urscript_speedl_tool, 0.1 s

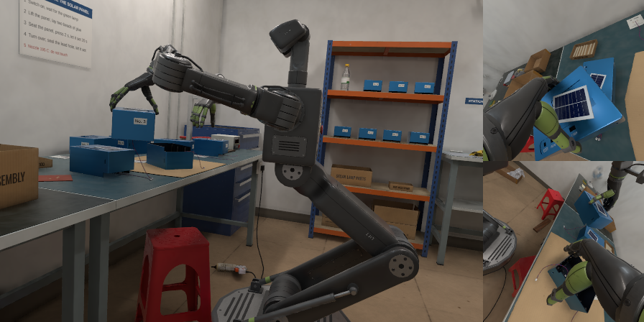R -149 50 1585, 1 100 -1, -39 0 -92, 96, tips 15 -12 123, 21 106 124, 4 106 125, -13 107 122, -28 104 102. L -365 12 1251, -1 100 0, 97 1 25, 96, tips 15 24 116, 21 -120 115, 4 -118 118, -13 -118 116, -28 -111 98. Base. Camera 965, 1 12 99, 100 -7 0

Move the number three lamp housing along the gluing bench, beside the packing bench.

speedl(in_tool([0.000, 0.000, 0.000, 0.00, 0.00, 0.00]), a=5) # right
rq_move(0) # right
set_thumb([0.000, 0.000, 0.000]) # right
set_index([0.000, 0.000, 0.000]) # right
set_middle([0.000, 0.000, 0.000]) # right
set_ring([0.000, 0.000, 0.000]) # right
set_little([0.000, 0.000, 0.000]) # right
speedl(in_tool([-0.060, -0.011, 0.006, 0.00, -0.01, 0.44]), a=5) # left
rq_move(0) # left
set_thumb([0.000, 0.000, 0.000]) # left
set_index([0.000, 0.000, 0.000]) # left
set_middle([0.000, 0.000, 0.000]) # left
set_ring([0.000, 0.000, 0.000]) # left
set_little([0.000, 0.000, 0.000]) # left
set_base([0.000, 0.000, 0.00])
